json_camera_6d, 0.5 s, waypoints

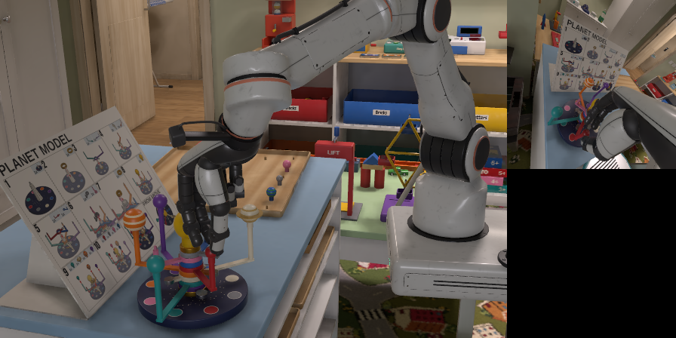R -69 109 996, 5 96 29, -51 -22 83, 24, tips 22 44 177, 34 89 178, 9 90 178, -14 58 92, -31 56 82. Base. Camera 590, -2 -94 -33
{"arm": {"position": [-0.069, 0.109, 0.996], "rotation": [-0.859, 0.186, -0.477, -0.510, -0.223, 0.831], "gripper": 0.024, "thumb": [0.022, 0.044, 0.177], "index": [0.034, 0.089, 0.178], "middle": [0.009, 0.090, 0.178], "ring": [-0.014, 0.058, 0.092], "little": [-0.031, 0.056, 0.082]}, "base": [0.000, 0.000, 0.000]}

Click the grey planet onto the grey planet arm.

{"arm": {"position": [-0.061, 0.039, 1.014], "rotation": [-0.862, 0.188, -0.471, -0.505, -0.225, 0.833], "gripper": 0.024, "thumb": [0.022, 0.043, 0.177], "index": [0.034, 0.089, 0.177], "middle": [0.009, 0.090, 0.177], "ring": [-0.014, 0.058, 0.093], "little": [-0.030, 0.056, 0.084]}, "base": [0.000, 0.000, 0.000]}
